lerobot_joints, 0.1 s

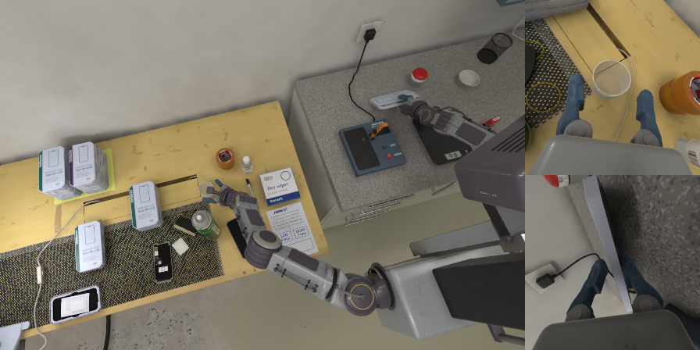R joints 111 20 25 66 10 8 -119, 654 -258 916, 82 1 -57, -57 -1 -82, 13. L joints 98 55 36 69 23 30 154, 502 562 815, 57 59 -58, 72 -70 0, 72. Torso joints 431. Base. Camera 115 441 1913, 34 -8 -94, -24 -97 -1
{"right_j1.pos": 110.9, "right_j2.pos": 19.6, "right_j3.pos": 25.0, "right_j4.pos": 66.1, "right_j5.pos": 9.8, "right_j6.pos": 8.0, "right_j7.pos": -119.1, "right_grip.pos": 19, "left_j1.pos": 97.8, "left_j2.pos": 54.6, "left_j3.pos": 36.0, "left_j4.pos": 68.7, "left_j5.pos": 23.0, "left_j6.pos": 30.5, "left_j7.pos": 153.7, "left_grip.pos": 100, "t1.pos": 431.0, "forward.pos": 0.0, "left.pos": 0.0, "turn_left.pos": 0.0}

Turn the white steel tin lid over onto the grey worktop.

{"right_j1.pos": 111.1, "right_j2.pos": 19.7, "right_j3.pos": 24.9, "right_j4.pos": 66.2, "right_j5.pos": 9.9, "right_j6.pos": 8.0, "right_j7.pos": -119.1, "right_grip.pos": 69, "left_j1.pos": 90.0, "left_j2.pos": 50.1, "left_j3.pos": 37.2, "left_j4.pos": 57.6, "left_j5.pos": 19.4, "left_j6.pos": 25.1, "left_j7.pos": 154.8, "left_grip.pos": 100, "t1.pos": 431.0, "forward.pos": 0.0, "left.pos": 0.0, "turn_left.pos": 0.0}
